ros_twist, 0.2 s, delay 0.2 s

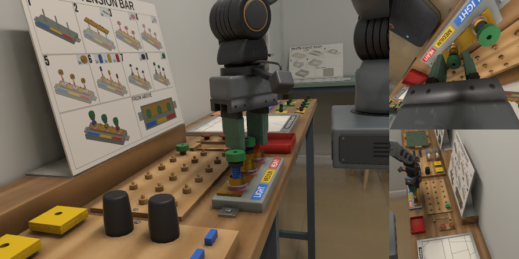R 310 350 70, 0 0 -100, 59 81 0, 36. Camera 182 906 202, 36 -91 -19, -93 -35 -8

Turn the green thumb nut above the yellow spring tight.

twist: {linear: {x: 0.000, y: 0.000, z: 0.000}, angular: {x: -0.02, y: 0.03, z: 1.95}}
gripper: {position: 0.036}
